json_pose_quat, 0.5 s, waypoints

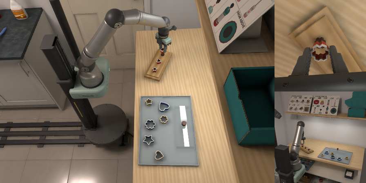R 534 191 967, 0 0 -100, 60 -80 0, 34. Camera 445 -937 2087, -6 57 -82, 100 1 -7
{"arm": {"position": [0.534, 0.191, 0.967], "rotation": [0.000, 0.949, 0.316, -0.001], "gripper": 0.034}}

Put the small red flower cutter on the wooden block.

{"arm": {"position": [0.534, 0.191, 0.955], "gripper": 0.000}}
